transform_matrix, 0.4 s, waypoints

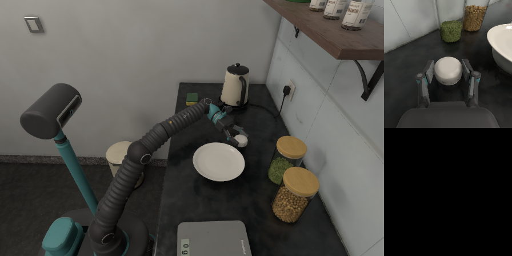R 681 263 934, 67 -68 -30, -72 -70 -1, 60. Camera 479 -471 1593, -2 77 -63, 100 3 1
matrix: 0.202 -0.716 0.668 0.681 -0.216 -0.698 -0.683 0.263 0.955 -0.006 -0.296 0.934; gripper: 0.060

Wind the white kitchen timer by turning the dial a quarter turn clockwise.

matrix: 0.219 -0.716 0.662 0.683 -0.223 -0.698 -0.681 0.264 0.950 0.002 -0.313 0.933; gripper: 0.080
